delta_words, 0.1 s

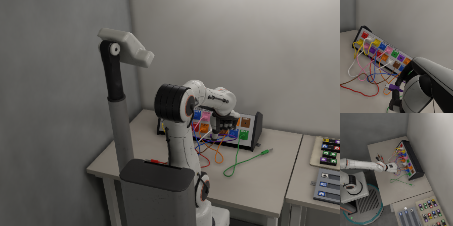R 131 1001 1521, -15 99 3, 34 2 94, 2, tips 24 50 154, 26 81 157, 9 64 89, -15 61 80, -31 59 72. Base. Camera 1178, -3 50 87, 100 7 0

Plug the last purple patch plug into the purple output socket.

R left 1 up 1 away 9 cw 6 tipright 1 close 2t502514494i503485491m500499501r500500500l501500500 B500500500
